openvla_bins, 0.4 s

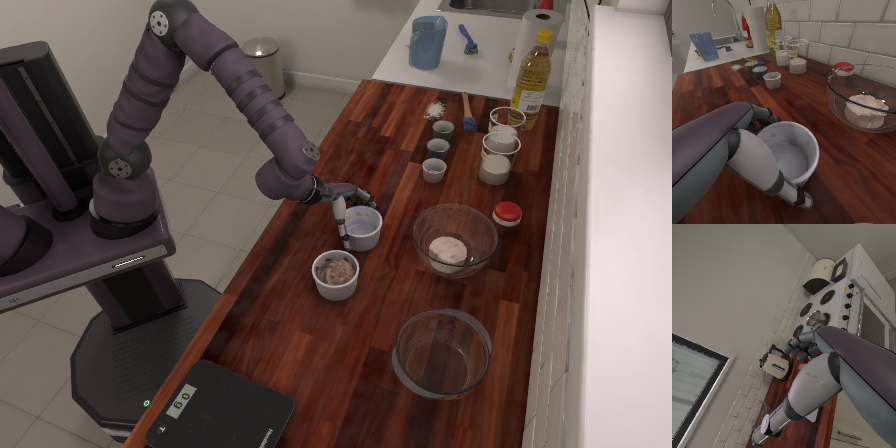R -556 9 641, 100 -1 1, 1 84 -54, 114, tips 15 -24 137, 21 109 141, 4 109 141, -13 110 136, -28 111 118. L 57 13 1083, 45 79 42, -58 61 -54, 100, tips 15 13 141, 21 -102 142, 4 -102 141, -13 -97 136, -28 -102 121. Camera 837, -5 -68 -73

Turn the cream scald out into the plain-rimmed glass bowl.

128 128 128 128 128 128 255 128 128 128 128 128 128 128 128 128 128 128 128 128 128 128 113 102 113 128 128 128 255 128 139 124 128 119 127 128 122 127 128 118 128 128 122 127
